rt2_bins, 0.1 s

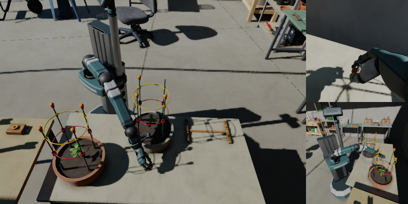R 265 785 699, -32 42 -85, 79 61 0, 13, tips 15 30 124, 24 58 125, 6 58 125. Base. Camera 758 1221 1911, -53 -46 -71, -67 75 2

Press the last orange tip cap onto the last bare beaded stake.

0 128 128 129 128 128 128 255 128 128 128 128 128 128 128 128 128 128 128 128
